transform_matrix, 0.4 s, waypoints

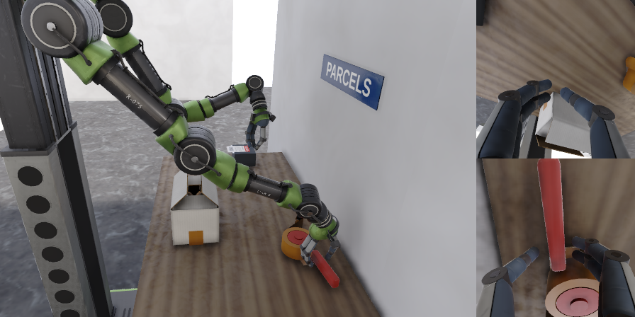R 709 -227 34, 0 0 -100, -98 -17 0, 50, tips 0 -34 146, 12 33 147, -12 33 147. L 573 225 231, -16 -9 -98, 44 -90 1, 13, tips 0 16 145, 12 -14 146, -12 -15 147. Base. Camera 341 -960 744, 13 89 -43, 99 -13 3
right matrix: 0.175 -0.985 -0.001 0.709 -0.985 -0.175 -0.003 -0.227 0.002 0.002 -1.000 0.034; gripper: 0.050; thumb: 0.000 -0.034 0.146; index: 0.012 0.033 0.147; middle: -0.012 0.033 0.147
left matrix: 0.886 0.436 -0.158 0.573 0.427 -0.900 -0.089 0.225 -0.182 0.011 -0.983 0.231; gripper: 0.013; thumb: 0.000 0.016 0.145; index: 0.012 -0.014 0.146; middle: -0.012 -0.015 0.147
base: 0.000 0.000 0.000

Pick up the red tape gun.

right matrix: 0.174 -0.985 0.000 0.708 -0.985 -0.174 -0.003 -0.227 0.003 0.001 -1.000 0.031; gripper: 0.048; thumb: 0.000 -0.032 0.146; index: 0.012 0.031 0.147; middle: -0.012 0.031 0.147
left matrix: 0.886 0.436 -0.159 0.573 0.427 -0.900 -0.089 0.225 -0.182 0.011 -0.983 0.231; gripper: 0.014; thumb: 0.000 0.016 0.146; index: 0.012 -0.015 0.147
